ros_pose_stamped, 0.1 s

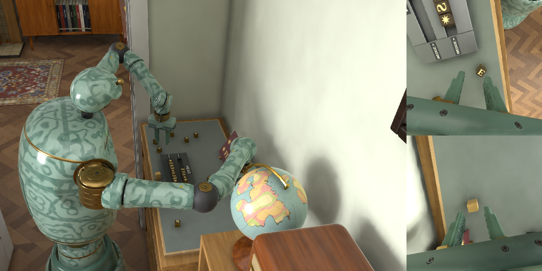R 599 -152 914, 0 0 -100, -100 -9 0, 35. L 406 237 918, 0 -1 -100, -82 57 -1, 35. Base. Camera 58 -1117 1941, 30 76 -58, 94 -33 5
right_pose: {position: {x: 0.5992, y: -0.1523, z: 0.9143}, orientation: {x: -0.739, y: 0.674, z: 0.001, w: 0.001}}
right_gripper: {position: 0.0349}
left_pose: {position: {x: 0.4059, y: 0.2371, z: 0.9183}, orientation: {x: 0.465, y: -0.885, z: 0.007, w: 0.002}}
left_gripper: {position: 0.0349}
base: {forward: 0.0000, left: 0.0000, turn_left: 0.000}

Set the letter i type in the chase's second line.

right_pose: {position: {x: 0.5988, y: -0.1527, z: 0.9141}, orientation: {x: -0.739, y: 0.674, z: 0.001, w: 0.001}}
left_pose: {position: {x: 0.3947, y: 0.2845, z: 0.9145}, orientation: {x: 0.407, y: -0.914, z: 0.001, w: 0.000}}
base: {forward: 0.0000, left: -0.0001, turn_left: 0.000}
